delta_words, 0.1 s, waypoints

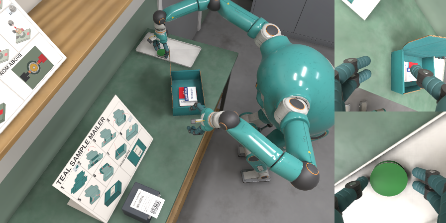R -74 1179 1234, -1 100 0, -58 0 81, 68, tips 0 -43 145, 12 41 146, -12 43 146. L 65 1025 669, -51 70 50, 0 -58 81, 61, tips 0 40 146, 12 -38 146, -12 -37 146. Base. Camera 1199, -3 82 57, 100 4 0

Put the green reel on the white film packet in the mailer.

R down 3 tipaway 0 close 7t500504500i500496500m500496500 L left 1 down 1 open 1t500500500i500500500m500499500 B500500500
